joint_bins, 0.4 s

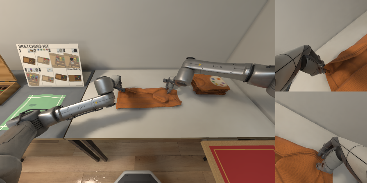R joints 70 60 -78 98 -130 58 -102, 666 -218 21, 1 9 -100, 99 -17 0, 22, tips 15 31 134, 25 70 135, 6 70 135, -11 70 132. L joints 41 42 -57 118 9 -76 70, 656 126 52, 26 -3 -96, -96 10 -26, 0, tips 17 -42 136, 25 -55 136, 6 -52 136, -11 -51 132. Torso joints 640. Base. Head 0 46. Camera 136 0 560, 69 0 -72, 0 -100 0

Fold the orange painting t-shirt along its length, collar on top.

128 128 128 128 128 128 128 56 128 128 128 128 128 128 128 128 128 128 128 128 128 128 128 129 127 127 128 0 128 128 128 128 128 128 128 128 128 128 128 128 128 128 128 128 128 128
